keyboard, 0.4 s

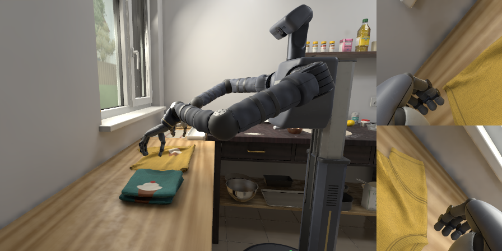R -58 273 1255, 0 98 21, -99 -3 13, 46, tips 15 16 125, 21 77 126, 4 77 125, -13 78 121, -28 80 109. L -154 279 898, -6 98 -20, 99 3 -14, 46, tips 15 -16 124, 21 -77 125, 4 -77 125, -12 -78 122, -28 -80 109. Base. Camera 1206, 0 17 99, 100 0 0

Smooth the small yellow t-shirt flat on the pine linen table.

R> a37 f16 w2 L> a10 f13
